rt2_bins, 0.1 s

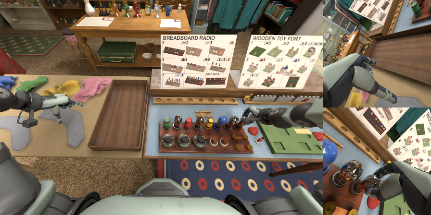R 445 -406 873, 1 -1 -100, 97 -25 1, 31, tips 14 17 104, 18 61 105, 6 60 105, -8 36 47. L 400 388 975, 0 -1 -100, -86 50 -1, 61, tips 12 11 103, 13 -89 104, 5 -36 62, -9 -34 55. Base. Camera 123 15 1397, 60 0 -80, 2 -100 1

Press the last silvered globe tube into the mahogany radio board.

0 128 128 128 128 128 128 205 128 128 128 128 128 128 128 128 128 128 128 128 128 128 128 128 128 128 61 128 128 128 128 128 128 128 128 128 128 128 128 128 128 128
